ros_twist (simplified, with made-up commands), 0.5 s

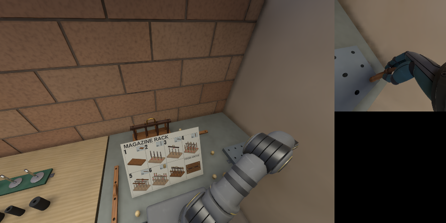R 220 -569 122, 2 -5 -100, 27 -96 5, 11, tips 13 28 104, 20 52 105, 6 52 105. Base. Camera 22 134 720, 76 -22 -61, -28 -96 0

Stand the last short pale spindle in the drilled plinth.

twist: {linear: {x: 0.004, y: 0.005, z: 0.114}, angular: {x: 0.00, y: 0.00, z: 0.00}}
gripper: {position: 0.000}
thumb: {thumb_x: 0.000, thumb_y: 0.000, thumb_z: 0.000}
index: {index_x: 0.000, index_y: 0.000, index_z: 0.000}
middle: {middle_x: 0.000, middle_y: 0.000, middle_z: 0.000}
cmd_vel: {linear: {x: 0.000, y: 0.000}, angular: {z: 0.000}}
